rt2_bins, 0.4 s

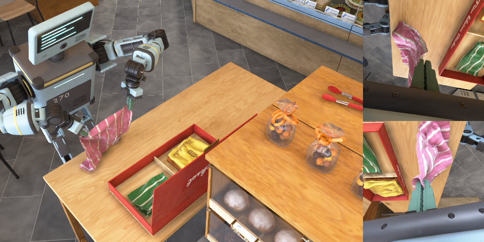R 447 -113 286, 0 46 -89, -98 -18 -9, 2. L 444 145 285, 0 -27 -96, 100 0 -1, 2. Base. Camera 1583 -533 1433, -54 48 -69, 68 73 -2

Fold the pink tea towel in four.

0 156 128 99 128 128 128 255 156 127 99 128 128 128 254 128 128 128
